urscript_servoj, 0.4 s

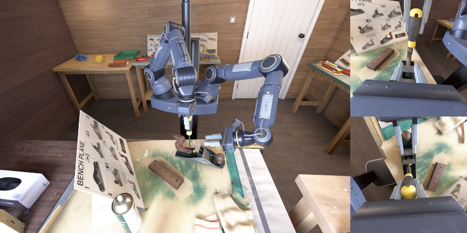R joints -61 60 -45 70 24 70 -62, 482 106 209, 2 5 -100, 99 -11 1, 31. L joints 41 54 29 79 -161 -75 -123, 498 197 136, -10 -92 -37, -99 10 0, 30. Torso joints 589. Base. Camera 1038 204 670, -77 -22 -59, -24 97 -5
servoj([-1.0686, 1.0439, -0.7809, 1.2274, 0.4216, 1.2235, -1.0898]) # right
rq_move(182) # right
servoj([0.7238, 0.9508, 0.5032, 1.3752, -2.8013, -1.3115, -2.1399]) # left
rq_move(185) # left
set_torso([0.589])
set_base([0.000, 0.000, 0.0000])

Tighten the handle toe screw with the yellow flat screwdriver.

servoj([-1.1399, 1.1300, -0.9713, 1.2247, 0.6051, 1.2856, -0.2551]) # right
rq_move(254) # right
set_base([0.000, 0.000, -0.0002])
